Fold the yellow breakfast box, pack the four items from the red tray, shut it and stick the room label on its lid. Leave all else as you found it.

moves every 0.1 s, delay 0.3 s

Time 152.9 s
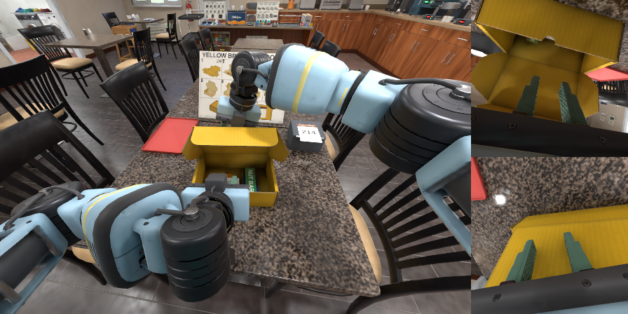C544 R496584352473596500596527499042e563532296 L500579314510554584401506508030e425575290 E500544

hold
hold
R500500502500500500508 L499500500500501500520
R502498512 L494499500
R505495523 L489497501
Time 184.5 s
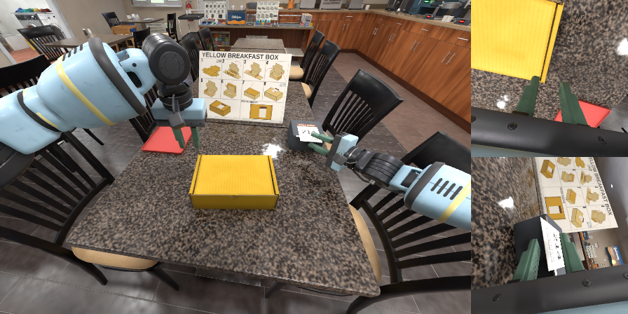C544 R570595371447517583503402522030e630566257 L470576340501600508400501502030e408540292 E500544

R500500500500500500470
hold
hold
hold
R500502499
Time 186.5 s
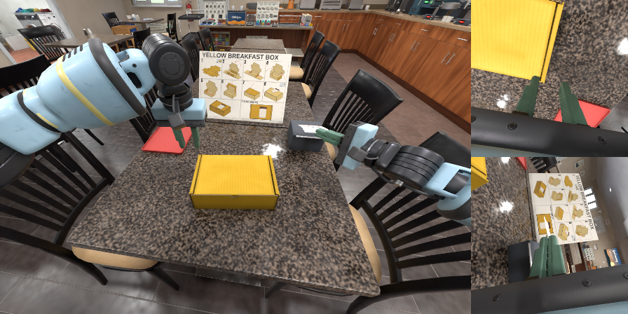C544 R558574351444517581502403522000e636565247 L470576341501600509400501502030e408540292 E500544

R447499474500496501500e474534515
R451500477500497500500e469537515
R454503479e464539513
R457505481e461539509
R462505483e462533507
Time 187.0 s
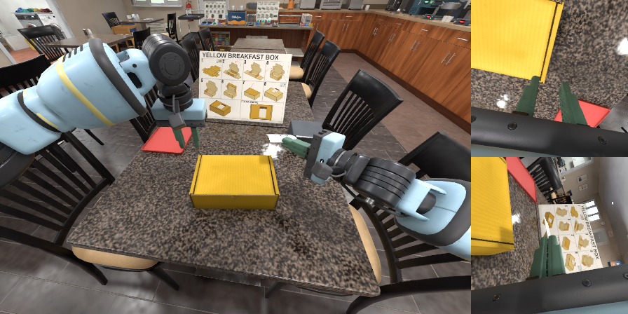C544 R528572337438517576501403523000e623583255 L470576340501600509400500502030e408540292 E500544

R466505485501500500500e458537500
R469504487e443549487
R480502491e453539484
Re479516491
hold
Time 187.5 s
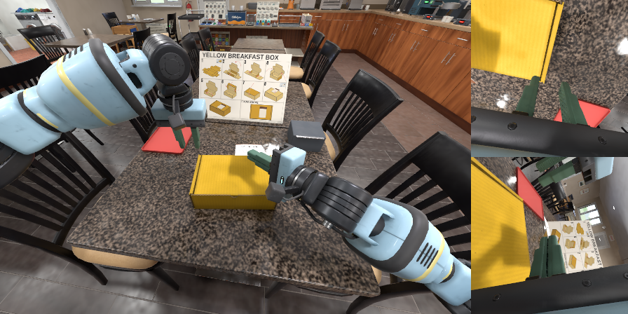C544 R507575328437517576500402522000e598605256 L470576340501600509400500502030e408540292 E500544

hold
R501509495e492512484 L517502506
R503518490e486522469 L535503512
R505521489e486522466 L544505513
R504519491e489516470 L543506510
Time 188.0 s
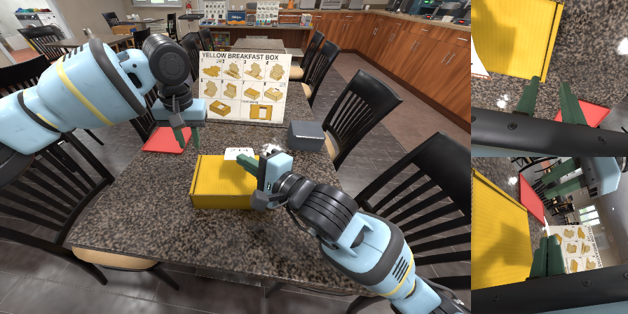C544 R504575326437517576500402522000e592612251 L470576341501600509400501502030e411540293 E500544

R501517494e492511476 L542510506
R500515497e494508482 L540513502
R500513499e496505487 L534519500
R500512499e498503489 L527522500
R499510499e499502492 L518524500
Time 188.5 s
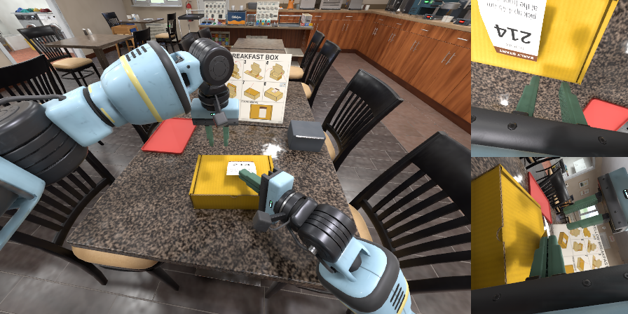C544 R505586321437517576500402522000e586620236 L494580346501600508400500502030e434540297 E500544

R499506500e499502495 L510524499
R500503500 L504521500
L501517500
R500500500 L500510500
hold
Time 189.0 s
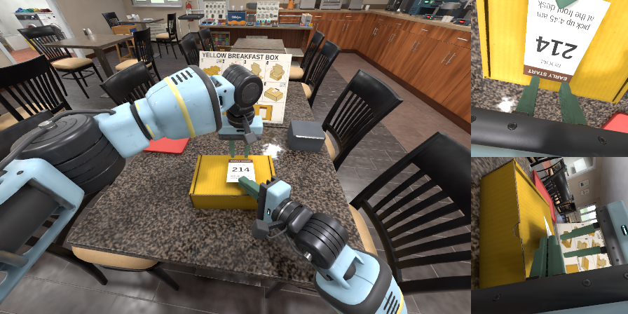C544 R505591321437517576500402522000e585621232 L504593345500600508400500502030e441546297 E500544

hold
R500499499500500500514
L500503500500500501500
hold
hold
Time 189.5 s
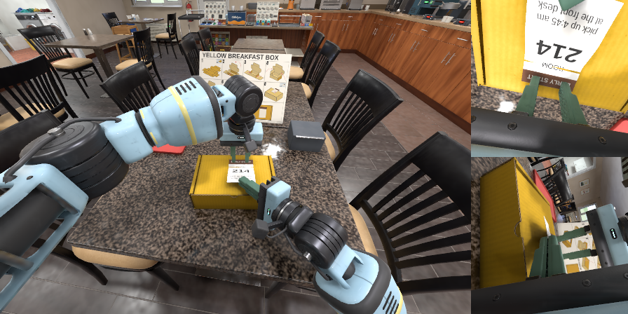C544 R505591321437517576500403522000e585621232 L505595346501600508400501502030e441547297 E500544

hold
hold
R501500499
R508497491e499503488
R517493484e505503480
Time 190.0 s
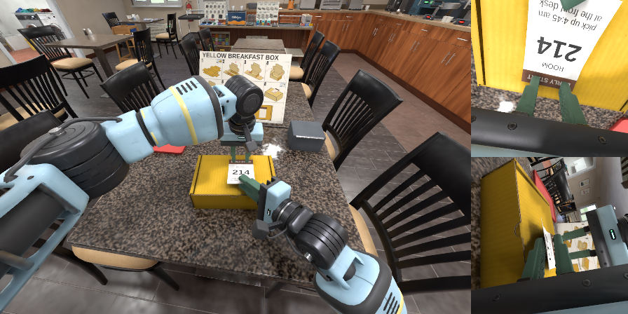C544 R505591321437517576500402522014e585621232 L505595346500600509400500502030e442547297 E500544

R529492484e523496482 L500497499
R538493491e539488487 L500491496
R541491501e543483496 L500493489
R540488509e542479503 L499502484
R540487513e541475505 L499510489
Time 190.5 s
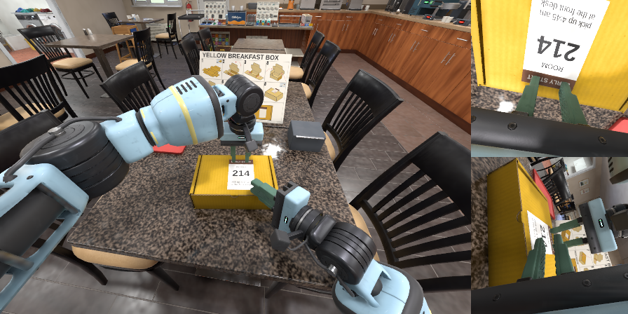C544 R517588315437517576500403522014e595620224 L505594345500600508400500502030e441547297 E500544

R540486515e540472503 L500510495
R540487515e538470502 L500499497
R537488513e534471500 L500491495
R523492508e520481499 L500493490e494494500
R507497503500500500500e506494500 L499501484
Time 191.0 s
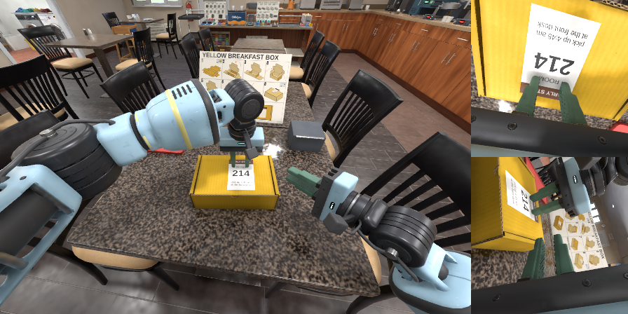C544 R539581321437517576500402522014e617605226 L504595340500600509400500502030e438548297 E500544

L499509488
L500511495
R500500500 L501499498
L500490496
L500493490
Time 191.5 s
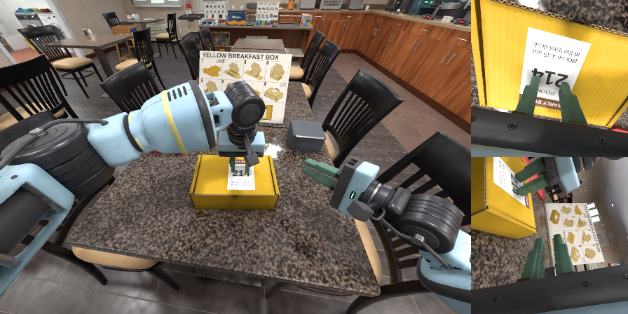C544 R545578323437517576500403522014e622600226 L504596335500600509400500502030e435548297 E500544

L500502484
L500509488
L500510495
L500499498
L500490496
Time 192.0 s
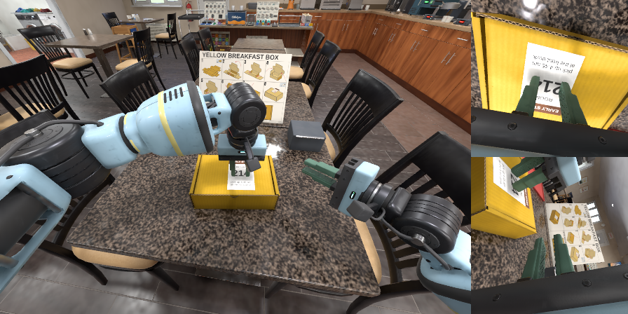C544 R545578323437517576500402522014e622600226 L504595329500600509400500502030e433549297 E500544

L500492490
L499502484e492500499
L499510488
L500511495
L501508499
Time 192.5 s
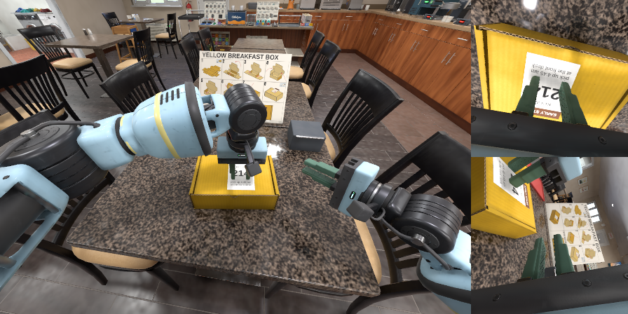C544 R545578323437517576500402522014e622600226 L504594325500600509400500502030e431548297 E500544

hold
hold
R501500501500500500536 L500491500500500500520
L497479500
R500500500 L480474499
L462477498
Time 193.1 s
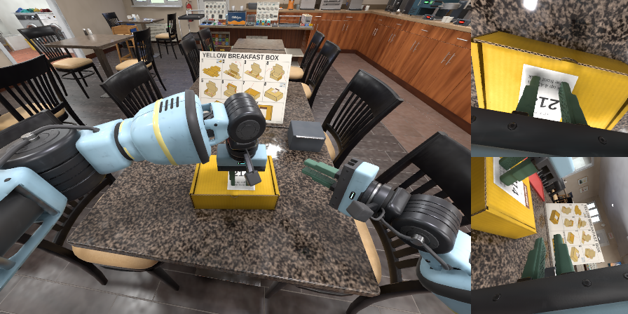C544 R545578323437517576500403522014e622600226 L504596324500600508400500502030e431549297 E500544

L453480498e457489492
L451481498
L450483498
L449485499
L449487500
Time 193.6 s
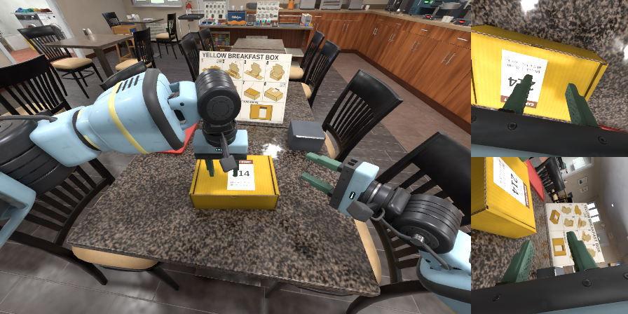C544 R545578323437517576500402522050e622600225 L488584323501600509400500502050e413543294 E500544

L450489501
L450490501e464493478
L454490501
L471493500
R500500500
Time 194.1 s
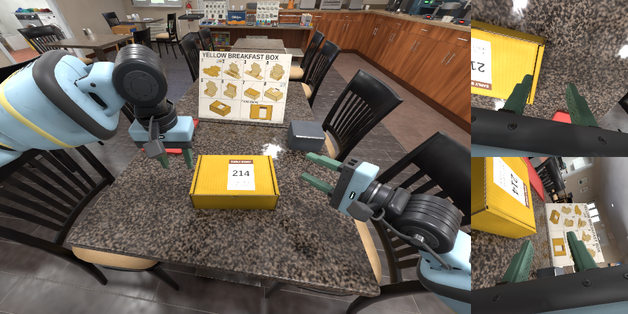C544 R545578323437517576500402522050e622600225 L460576323501600509400500502050e391541283 E500544

hold
hold
hold
hold
hold
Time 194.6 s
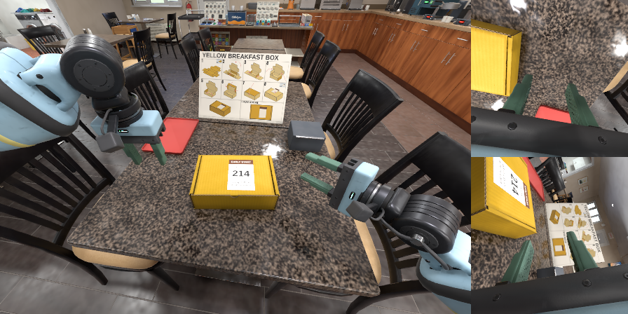C544 R545579323437517576500403522050e622601225 L450574323500600509400500502050e386541280 E500544

R499501499
hold
R500500500
hold
hold
hold
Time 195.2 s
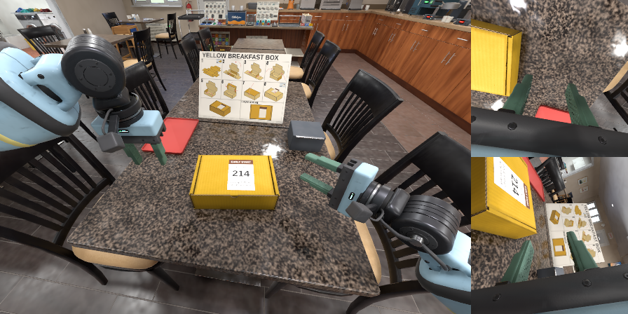C544 R545579323437517576500402522050e622601225 L450574323500600509400500502050e386541280 E500544

hold
hold
hold
hold
hold
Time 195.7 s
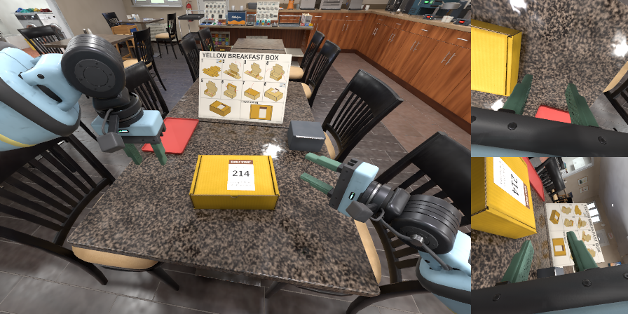C544 R545579323437517576500402522050e622601225 L450574323500600509400500502050e386541280 E500544

hold
hold
hold
hold
hold
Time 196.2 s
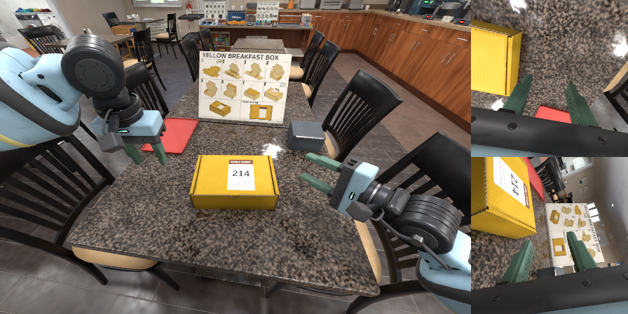C544 R545579323437517576500402522050e622601225 L450574323500600509400500502050e386541280 E500544

done
